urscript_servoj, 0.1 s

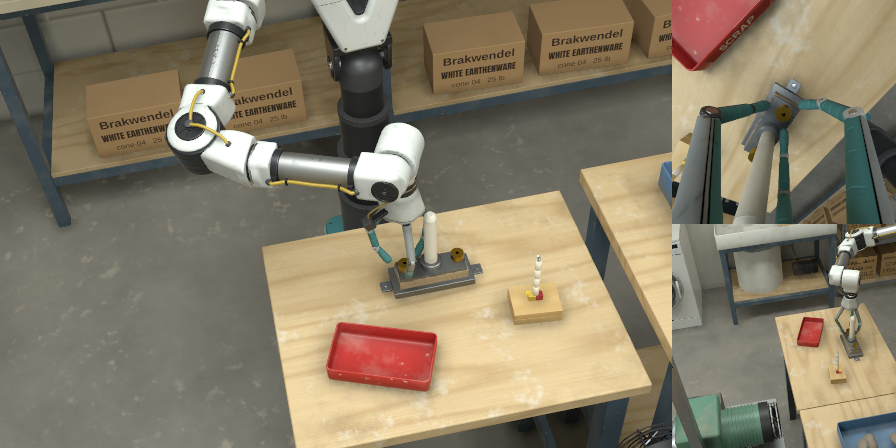R joints 69 32 -77 94 -108 92 63, 499 -62 67, 0 0 -100, -100 7 0, 51, tips 0 -31 200, 28 16 200, -28 16 200. Torso joints 433. Camera 1693 -391 1519, -67 12 -73, 26 96 -8
servoj([1.2124, 0.5668, -1.3513, 1.6380, -1.8797, 1.6088, 1.0969])
rq_move(181)
set_thumb([0.000, -0.031, 0.200])
set_index([0.028, 0.016, 0.200])
set_middle([-0.028, 0.016, 0.200])
set_torso([0.433])

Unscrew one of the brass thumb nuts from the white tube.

servoj([1.2050, 0.5679, -1.3538, 1.6360, -1.8875, 1.5973, 1.0938])
rq_move(209)
set_thumb([0.000, -0.025, 0.199])
set_index([0.021, 0.012, 0.198])
set_middle([-0.021, 0.012, 0.198])
